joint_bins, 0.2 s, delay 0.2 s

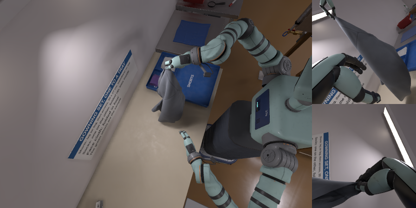R joints 121 41 -72 78 84 -81 53, 568 0 678, 64 -20 -74, 70 56 45, 0, tips 15 33 105, 18 41 105, 3 37 105. L joints 21 79 -7 121 119 -47 -6, 427 234 403, 30 -40 -87, -54 68 -50, 57, tips 13 -4 105, 18 -74 105, 4 -74 105. Torso joints 400. Base. Camera 466 385 1213, 18 -35 -92, -96 -25 -10

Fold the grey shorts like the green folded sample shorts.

127 128 129 128 129 131 111 0 128 128 128 128 128 128 128 128 128 128 128 128 128 128 128 128 183 128 128 128 128 128 128 128 128 128 128 128 128 128
